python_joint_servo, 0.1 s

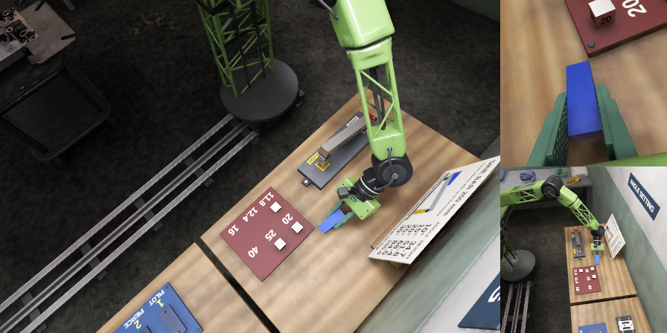R joints 14 69 73 -65 50 -52, 1004 -411 10, -4 -71 -70, -100 5 0, 28. Torso joints 785. Base. Camera 1135 -650 931, -42 16 -89, 60 79 -14
arm.servo_j([0.247, 1.201, 1.268, -1.126, 0.881, -0.911])
arm.gripper.move(0.028)
torso.move(0.785)
base.move(0.000, 0.000, 0.000)

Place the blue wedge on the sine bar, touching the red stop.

arm.gripper.move(0.016)
